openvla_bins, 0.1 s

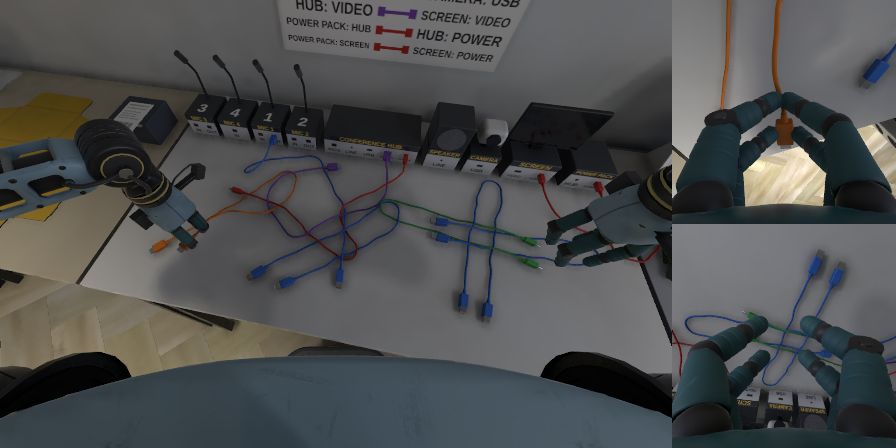R 370 40 415, 0 49 87, -100 0 0, 27, tips 19 -21 131, 19 22 131, -19 22 131, -19 -22 131. L -289 18 538, 0 50 87, 82 49 -28, 0, tips 18 4 132, 19 -8 131, -19 -12 130, -19 15 131. Base. Head 0 60. Camera 571, 0 -50 -87

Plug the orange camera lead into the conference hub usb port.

128 128 128 128 128 128 62 128 128 128 128 128 128 128 128 128 128 128 128 142 126 128 128 111 99 0 128 128 128 128 128 128 128 128 128 128 128 128 128 128 128 128 128
